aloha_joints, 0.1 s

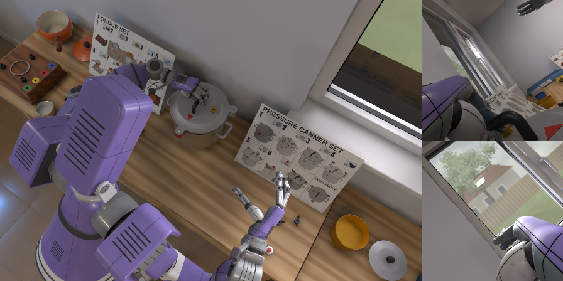R joints 30 35 57 139 -92 74 -111, 359 -301 512, 51 86 -7, 84 -47 27, 96, tips 15 -12 123, 21 106 124, 4 106 125, -13 107 122. L joints 65 42 -43 77 133 -51 -80, 573 105 219, 25 -67 -71, -22 67 -71, 0, tips 15 -39 123, 21 -47 124, 5 -46 121, -12 -52 120. Torso joints 473. Base. Camera 43 -383 1335, 35 28 -90, 70 -72 5
[1.139, 0.737, -0.758, 1.351, 2.326, -0.892, -1.397, 0.00, 0.015, -0.039, 0.123, 0.021, -0.047, 0.124, 0.005, -0.046, 0.121, -0.012, -0.052, 0.120, 0.520, 0.607, 0.996, 2.431, -1.597, 1.287, -1.936, 1.00, 0.015, -0.012, 0.123, 0.021, 0.106, 0.124, 0.004, 0.106, 0.125, -0.013, 0.107, 0.122, 0.473, 0.000, 0.000, 0.000]

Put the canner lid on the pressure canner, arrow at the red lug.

[1.134, 0.739, -0.761, 1.350, 2.325, -0.892, -1.401, 0.00, 0.023, -0.074, 0.104, 0.018, -0.027, 0.114, 0.005, -0.044, 0.120, -0.012, -0.051, 0.119, 0.519, 0.605, 1.000, 2.433, -1.594, 1.289, -1.937, 1.00, 0.015, -0.012, 0.123, 0.021, 0.106, 0.124, 0.004, 0.106, 0.125, -0.013, 0.107, 0.122, 0.474, 0.000, 0.000, 0.000]
